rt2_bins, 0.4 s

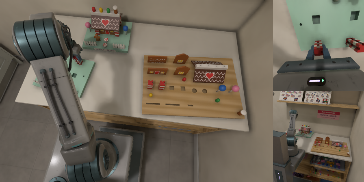R 559 261 73, 0 0 -100, 13 99 0, 25. Base. Camera 144 -149 797, 34 5 -94, 13 -99 0

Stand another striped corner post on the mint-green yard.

0 128 128 126 130 129 128 166 128 128 128
